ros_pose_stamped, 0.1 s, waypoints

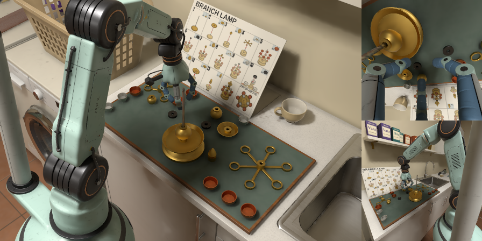R 419 63 142, 4 -16 -99, 73 68 -8, 47, tips 0 -31 146, 27 16 146, -28 16 146. Base. Camera -315 -627 1014, 53 49 -69, 68 -73 0
pose: {position: {x: 0.4194, y: 0.0630, z: 0.1420}, orientation: {x: 0.396, y: 0.915, z: -0.067, w: 0.048}}
gripper: {position: 0.0465}
thumb: {thumb_x: 0.0000, thumb_y: -0.0310, thumb_z: 0.1461}
index: {index_x: 0.0268, index_y: 0.0157, index_z: 0.1464}
middle: {middle_x: -0.0276, middle_y: 0.0157, middle_z: 0.1460}
base: {forward: 0.0000, left: 0.0000, turn_left: 0.000}

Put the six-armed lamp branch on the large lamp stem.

pose: {position: {x: 0.4755, y: 0.0154, z: 0.0821}, orientation: {x: 0.484, y: 0.875, z: -0.008, w: 0.008}}
gripper: {position: 0.0472}
thumb: {thumb_x: 0.0000, thumb_y: -0.0317, thumb_z: 0.1470}
index: {index_x: 0.0275, index_y: 0.0156, index_z: 0.1468}
middle: {middle_x: -0.0270, middle_y: 0.0159, middle_z: 0.1463}
base: {forward: -0.0002, left: 0.0007, turn_left: 0.001}
